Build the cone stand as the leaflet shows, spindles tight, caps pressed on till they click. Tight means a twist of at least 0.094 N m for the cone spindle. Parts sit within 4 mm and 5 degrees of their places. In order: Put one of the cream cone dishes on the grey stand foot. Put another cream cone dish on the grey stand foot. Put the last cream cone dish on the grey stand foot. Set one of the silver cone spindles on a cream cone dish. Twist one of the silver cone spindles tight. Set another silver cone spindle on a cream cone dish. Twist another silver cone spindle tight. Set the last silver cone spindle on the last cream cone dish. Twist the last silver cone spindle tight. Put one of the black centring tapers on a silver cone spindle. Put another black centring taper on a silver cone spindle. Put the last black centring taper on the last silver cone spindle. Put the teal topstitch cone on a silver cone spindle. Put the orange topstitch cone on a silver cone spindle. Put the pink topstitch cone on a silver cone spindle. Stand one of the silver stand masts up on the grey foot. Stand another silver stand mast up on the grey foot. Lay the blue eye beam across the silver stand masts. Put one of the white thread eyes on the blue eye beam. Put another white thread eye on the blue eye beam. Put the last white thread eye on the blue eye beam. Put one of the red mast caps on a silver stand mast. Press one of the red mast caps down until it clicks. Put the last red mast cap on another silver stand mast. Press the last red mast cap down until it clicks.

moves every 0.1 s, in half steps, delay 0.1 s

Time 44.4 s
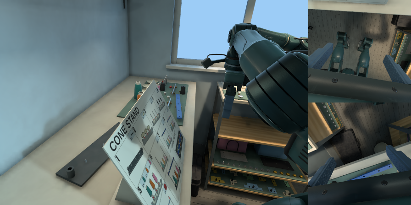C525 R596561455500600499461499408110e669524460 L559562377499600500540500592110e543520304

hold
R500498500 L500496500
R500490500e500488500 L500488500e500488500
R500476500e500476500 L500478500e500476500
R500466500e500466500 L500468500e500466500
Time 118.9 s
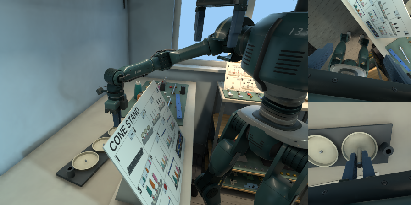C525 R462604416500600500536500593012e512545471 L536512368500600500458500591110e579469308

R503502500502606501500
R503502500502606501500
R503502500502604501500
R503502500502606501500
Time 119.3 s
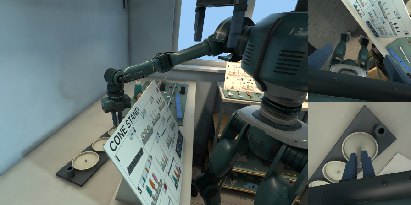C525 R462604416500600500587500549012e513548471 L536512368500600500458500591110e579469308

R503502500500606500500
R503502500500582500500
R501502498500542500500
hold
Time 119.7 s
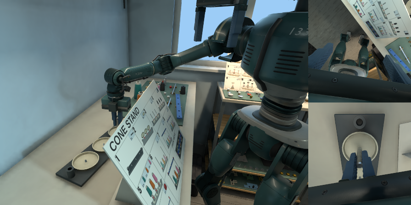C525 R462604416500600500597500476012e514550470 L536512368500600500458500591110e579469308

hold
R501502498500500500510
R501502498500500500509
hold
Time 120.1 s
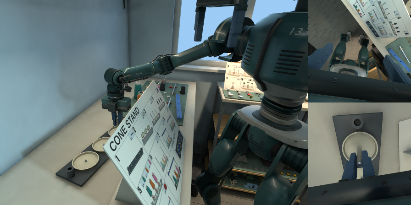C525 R462604416501600500597499474017e514550470 L536512368500600500458500591110e579469308

hold
R500498500500490500500
R500498500500452500500
R499500502500412500500
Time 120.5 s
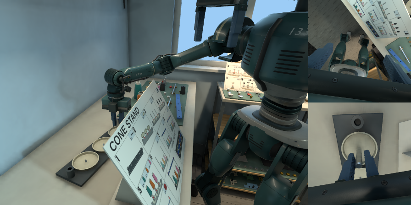C525 R462604416500600500598500481021e514550470 L536512368500600500458500591110e579469308

R499500502500394500500
R499500502500388500500
R500500500500388500500
R501500498501388498500
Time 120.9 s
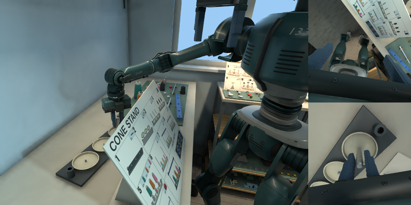C525 R462604416500600500583500556021e513548471 L536512368500600500458500591110e579469308

R500500500501388498500
R498500499498388499500
R500500500500388500500
R500498500501388498500
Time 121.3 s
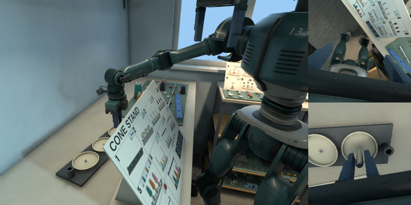C525 R462605416500600500525500597021e512545471 L536512368500600500458500591110e579469308

R500498500501388498500
R500500500500388500500
R500500500500388500500
R500500500501390498500
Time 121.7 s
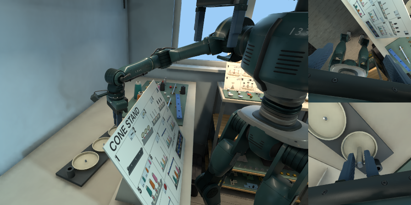C525 R462604416500600500446500584021e512543472 L536512368500600500458500591110e579469308

R500500500501388498500
R500500500500388497500
R500500500500388497500
R500500500501388498500
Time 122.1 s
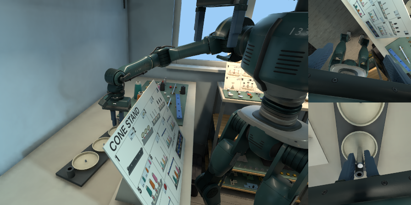C525 R462604416500600500400500508021e511541472 L536512368500600500458500591110e579469308

R500500500500386500500
R500500500500388500500
R499500502501388498500
R500500500501388498500
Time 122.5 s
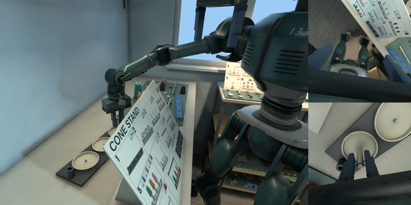C525 R462604416500600500420500439021e510539472 L536512368500600500458500591110e579469308

R500500500500388497500
R500500500500396497500
R500500500500434500500
hold
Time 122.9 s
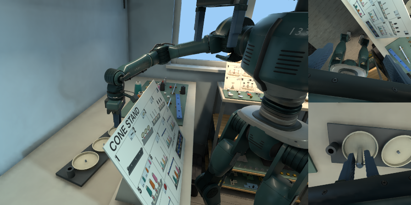C525 R462604416500600500495500400021e510537472 L536512368500600500458500591110e579469308

hold
R500500500500500500479
hold
hold
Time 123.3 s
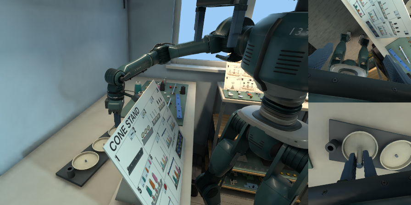C525 R462604416500600500500500400012e510537472 L536512368500600500458500591110e579469308

hold
R500500500500508500500
R500500500500546500500
R500500500500588500500
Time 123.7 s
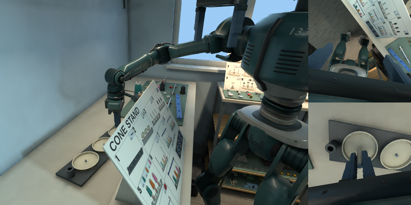C525 R462604416500600499498499400012e510537473 L536512368500600500458500591110e579469308

R500500500500610500500
R500500500500614500500
R500500500500614500500
R500500500500614503500
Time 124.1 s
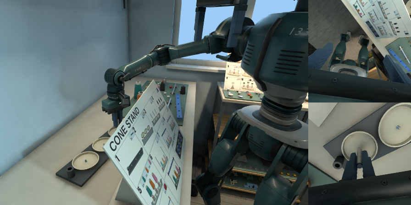C525 R462604416500600500425500434012e510539472 L536512368500600500458500591110e579469308

R502500501500614503500
R502500501499612502500
R502500501499612502500
R502500501499612502500
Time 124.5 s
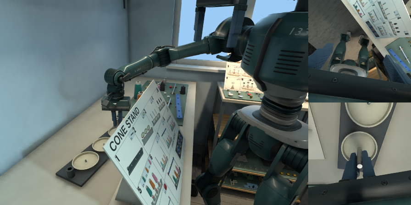C525 R462604416500600500401500512012e511540472 L536512368500600500458500591110e579469308

R502500501499614502500
R502500501500614503500
R502500501500612503500
R502500501500614503500
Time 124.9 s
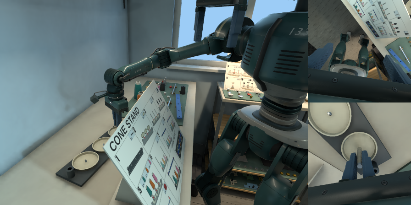C525 R462604416500600500442500582012e511542472 L536512368500600500458500591110e579469308

R502500501502614501500
R503500500502612501500
R503500500500614503500
R503500500502614501500
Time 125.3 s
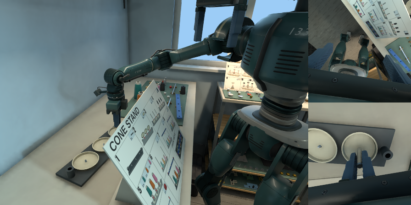C525 R462604416500600499522500598012e512544471 L536512368500600500458500591110e579469308

R503500500502614501500
R503500500502612501500
R503500500502612501500
R503500500500612500500
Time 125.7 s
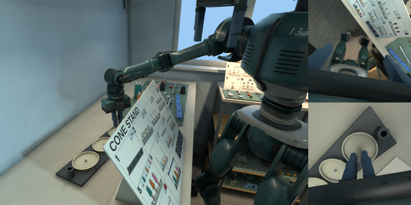C525 R462604416500600500587500549012e513547471 L536512368500600500458500591110e579469308

R503500500500612500500
R501500498502606501500
R501500498502568501500
hold
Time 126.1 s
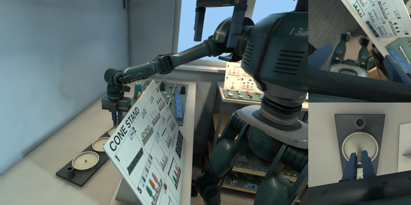C525 R462604416500600500597500474012e514550470 L536512368500600500458500591110e579469308

R501500498500504500500
hold
hold
R501500498500498500510
R501500498500498500509
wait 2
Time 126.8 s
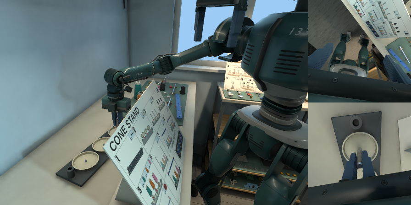C525 R462604416500600500595500470012e514550470 L536512368500600500458500591110e579469308

hold
hold
hold
hold
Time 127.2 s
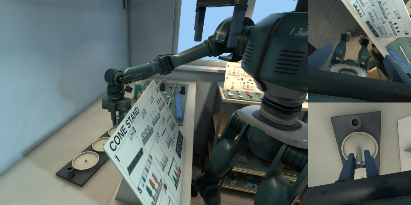C525 R462604416500600500595500470021e514550470 L536512368500600500458500591110e579469308

R499500502500494500500
R500500500500458500500
R500500500500418500500
R500500500500398500500
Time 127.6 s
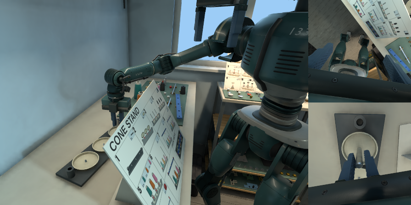C525 R462605416500600500600500491021e514550470 L536512368500600500458500591110e579469308

R499500502500396500500
R500500500500396500500
R500500500501396498500
R500500500501396498500
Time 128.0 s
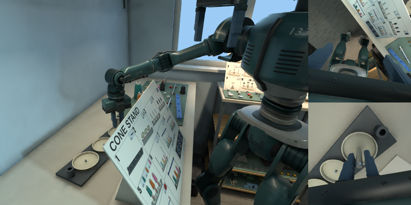C525 R462605416500600500584500554021e513547471 L536512368500600500458500591110e579469308

R498498499498396499500
R500500500500396500500
R500500500501396498500
R500500500501396498500
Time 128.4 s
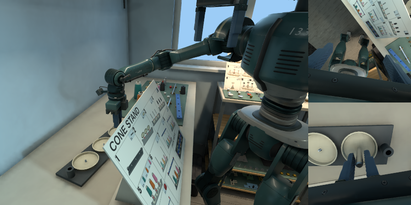C525 R462605416500600500513500599021e512545472 L536512368500600500458500591110e579469308

R500500500500396500500
R499500502498396499500
R500498500500394497500
R500500500501394498500
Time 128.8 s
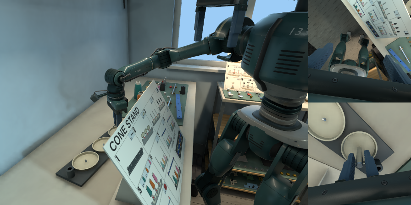C525 R462605416500600500440500580021e512543472 L536512368500600500458500591110e579469308

R500500500500394500500
R500500500500396500500
R500500500500396500500
R500500500501396498500
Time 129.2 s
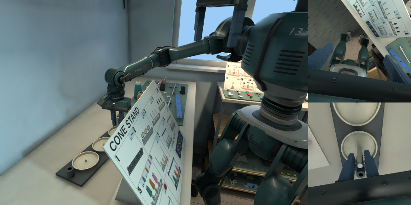C525 R462605416500600500401500516021e511541472 L536512368500600500458500591110e579469308

R500500500501394498500
R500500500501394498500
R500500500500396497500
R500500500500396497500
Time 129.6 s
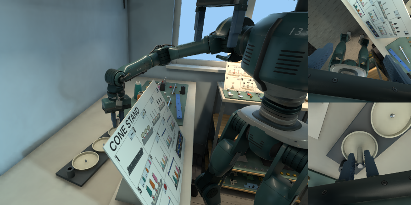C525 R462605416500600500419500442021e510539472 L536512368500600500458500591110e579469308

R500500500500396500500
R500500500500396500500
R500500500501402498500
R500500500501438498500
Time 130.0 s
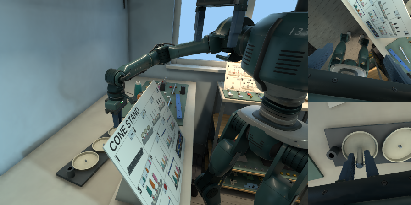C525 R462605416500600500481500402021e510538472 L536512368500600500458500591110e579469308

R500500500500476500500
R500500500
R500500500500500500479
hold
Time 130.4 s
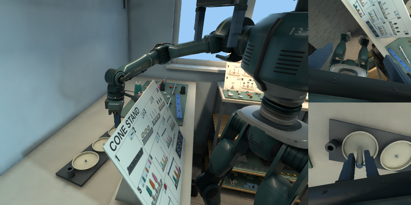C525 R462605416500600500500500400021e510537472 L536512368500600500458500591110e579469308

hold
hold
R500500500500508500500
R500500500500548500500
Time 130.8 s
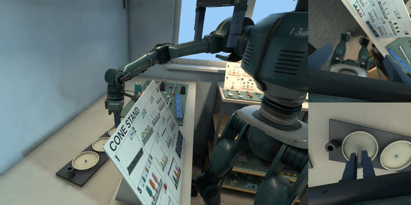C525 R462605416500600500500500400012e510537472 L536512368500600500458500591110e579469308

R500500500500588500500
R500500500500608500500
R500500500499614502500
R500500500500614503500
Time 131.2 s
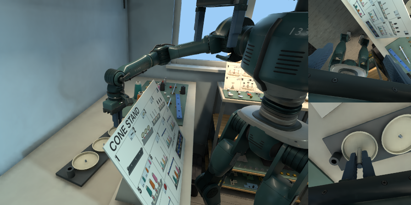C525 R462605416500600500440500420012e510538472 L536512368500600500458500591110e579469308

R500500500500612500500
R502500501500614500500
R502500501500614503500
R502500501500614503500
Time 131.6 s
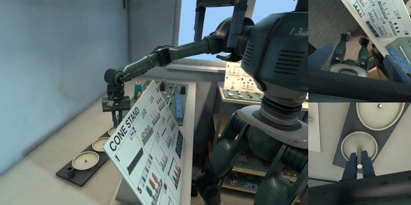C525 R462605416500600500400500491012e511540472 L536512368500600500458500591110e579469308

R502500501500612500500
R502498501499612502500
R502498501500614503500
R502498501500612503500
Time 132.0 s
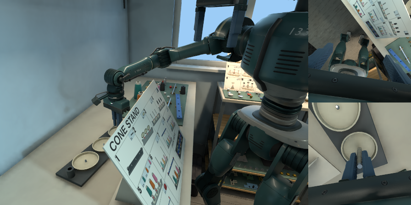C525 R462605416500600500426501567012e511542472 L536512368500600500458500591110e579469308

R502498501500614503500
R502498501500612503500
R503498500502612501500
R503498500502612501500
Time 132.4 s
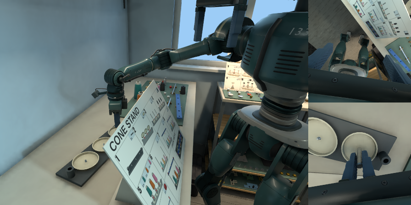C525 R462605416500600499500501600012e512544472 L536512368500600500458500591110e579469308

R503498500502614501500
R503498500502614501500
R503498500502614501500
R503498500502614501500
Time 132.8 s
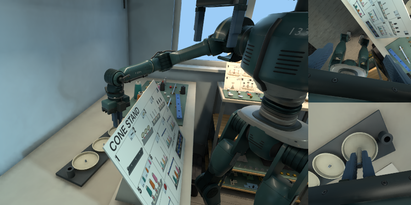C525 R462605416500600500575500566012e513546471 L536512368500600500458500591110e579469308

R503498500502612501500
R503498500502614501500
R503498500500606503500
R501498498499566502500
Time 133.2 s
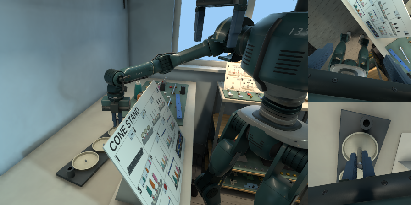C525 R462605416500600500599500489012e514549470 L536512368500600500458500591110e579469308

R501498498500524500500
hold
hold
R501498498500500500510
